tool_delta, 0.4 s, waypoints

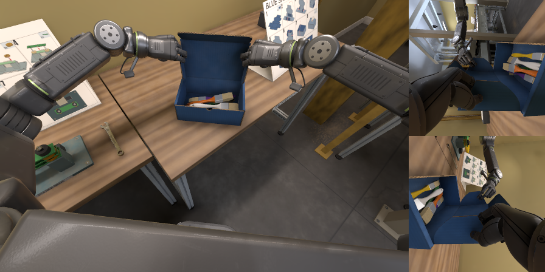R 138 322 481, -22 66 72, -96 -26 -6, 0, tips 13 35 102, 20 44 104, 4 46 104, -8 36 47, -18 35 43. L -78 321 502, 41 66 63, -91 26 31, 0, tips 12 -36 102, 19 -46 104, 4 -46 104, -8 -36 47, -18 -35 43. Base. Head 6 57. Camera 511, 0 84 54, 100 0 0

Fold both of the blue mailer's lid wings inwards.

R511506498508495507500t502521490i497487494m500491495r500500501l500500500 L511500497505499505500t506479489i498513494m500513492r500501500l501501501 B500500500
